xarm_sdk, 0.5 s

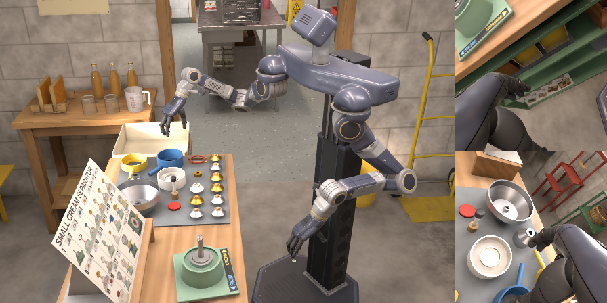R 407 -445 239, 0 0 -100, 98 21 0, 82, tips 15 0 125, 24 95 126, 6 98 125, -10 40 65, -21 39 59. L 263 255 38, -23 7 -97, -89 39 23, 96, tips 15 12 123, 21 -106 124, 4 -106 125, -13 -107 122, -28 -104 102. Base. Camera 1122 1143 1093, -46 -74 -49, -85 53 -2
right.set_servo_cartesian([406.7, -445.2, 238.9, -179.9, 0.1, 102.0])
right.set_gripper_position(724)
right.move_thumb(15.2, -0.1, 125.2)
right.move_index(23.6, 95.3, 125.8)
right.move_middle(5.8, 98.1, 125.3)
right.move_ring(-10.0, 39.9, 65.3)
right.move_little(-21.2, 39.1, 58.6)
left.set_servo_cartesian([263.3, 254.8, 38.4, 166.5, -1.7, -113.4])
left.set_gripper_position(850)
left.move_thumb(15.0, 12.1, 123.1)
left.move_index(21.1, -105.7, 124.2)
left.move_middle(4.0, -106.2, 125.3)
left.move_ring(-12.5, -106.9, 121.6)
left.move_little(-28.1, -104.4, 102.2)
base.move(0.0, 0.0, 0.0)

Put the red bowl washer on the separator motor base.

right.set_servo_cartesian([334.2, -481.1, 171.2, -179.9, -0.1, 146.6])
right.set_gripper_position(776)
right.move_thumb(15.2, -4.5, 124.5)
right.move_index(23.5, 98.2, 124.9)
right.move_middle(6.8, 98.1, 125.3)
right.move_ring(-10.0, 39.9, 66.3)
right.move_little(-20.8, 39.1, 58.8)
left.set_servo_cartesian([263.8, 254.9, 38.2, 166.5, -1.7, -113.4])
base.move(0.0, 0.1, 0.0)
